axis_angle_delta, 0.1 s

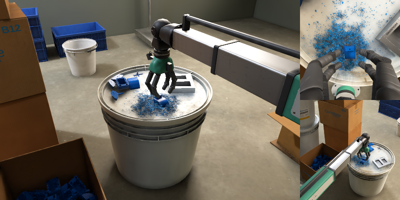R 875 118 466, 0 0 -100, 24 -97 0, 44, tips 18 -30 147, 18 30 146, -18 30 146, -18 -30 146. Camera 86 497 966, 78 -33 -53, -39 -92 -1

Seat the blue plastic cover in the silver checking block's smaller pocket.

position: 0.0 0.0 -1.9; gripper: 4.4; thumb: 0.0 0.0 0.0; index: 0.0 0.0 0.0; middle: 0.0 0.0 0.0; ring: 0.0 0.0 0.0
